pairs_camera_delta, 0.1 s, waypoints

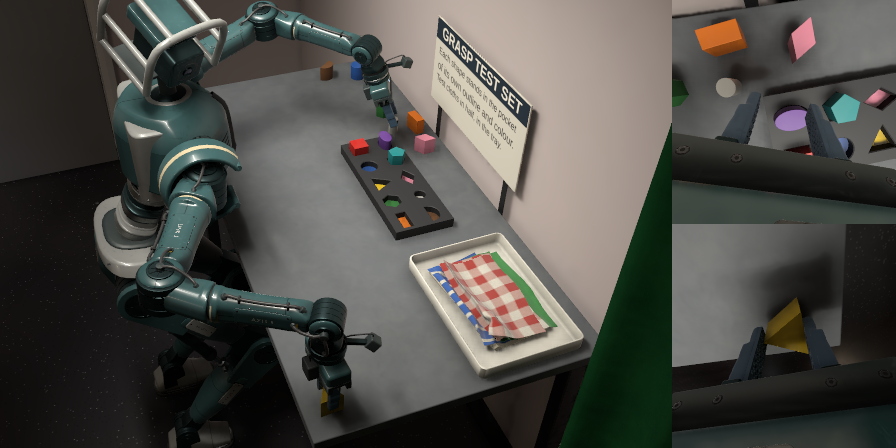R -16 321 1471, -1 75 66, 40 61 -69, 41. L 152 -288 2073, 36 72 60, -4 65 -76, 51. Base. Camera 1247, 0 -75 -66

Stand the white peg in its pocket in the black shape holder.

R: position x=+0 y=+0 z=+0 rotation rx=+0.0 ry=+0.1 rz=+0.1 grip=-10 | L: position x=-6 y=-48 z=+60 rotation rx=-0.2 ry=+3.8 rz=-0.3 | base forward=+0 left=+0 turn_left=+0.0
